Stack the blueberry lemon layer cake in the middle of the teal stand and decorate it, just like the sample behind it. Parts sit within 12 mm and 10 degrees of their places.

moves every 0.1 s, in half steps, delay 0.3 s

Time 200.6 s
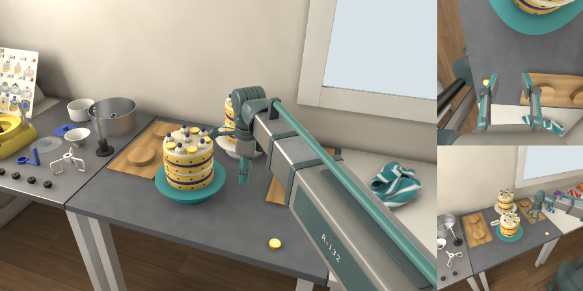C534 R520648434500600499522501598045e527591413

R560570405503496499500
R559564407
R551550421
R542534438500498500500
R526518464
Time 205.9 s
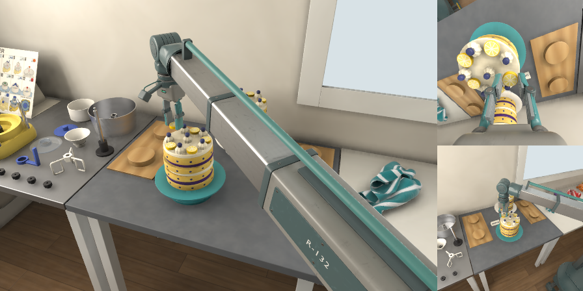C534 R466624471501600499421501561030e478571450

hold
hold
hold
R500500500500500500515
hold
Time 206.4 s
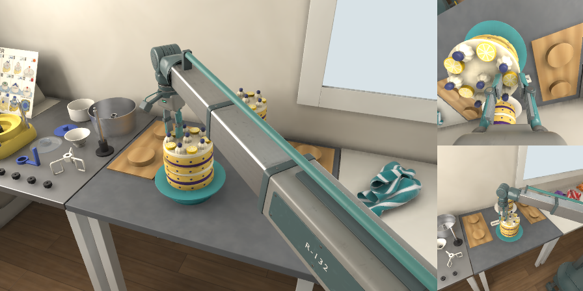C534 R466631471501600499421501561030e478577450

hold
hold
hold
hold
R500496500
R500482500
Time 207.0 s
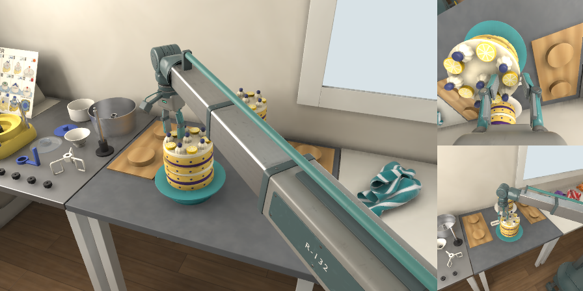C534 R466631471501600500421501561045e478577450

R502462501
R510448498
R523440494
R549434485
R571432477
R591434469
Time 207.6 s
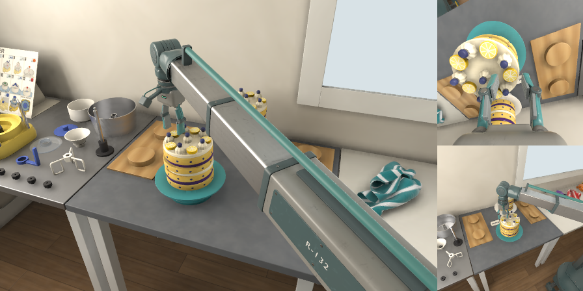C534 R466626471501600500421501561045e478573450

R602438466
R606444466
R603450469
R587460474
R565472480
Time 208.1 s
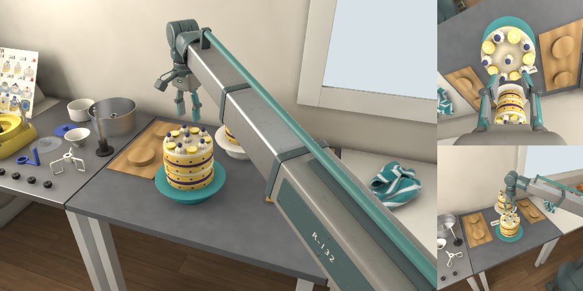C534 R481612467500600500421500561045e492561445

R538484488
hold
hold
hold
hold
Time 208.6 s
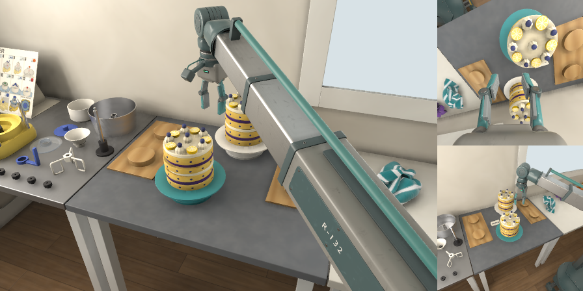C534 R498605461500600500421500561045e507554439

hold
hold
hold
hold
hold
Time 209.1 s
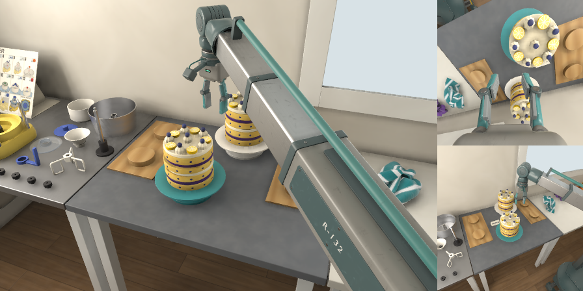C534 R498604461501600500421501561045e507554439

hold
hold
hold
hold
hold
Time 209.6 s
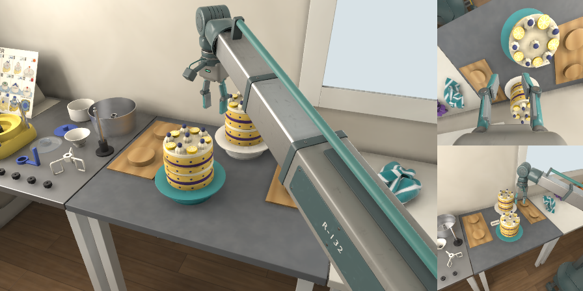C534 R498604461501600499421501561045e507554439

done
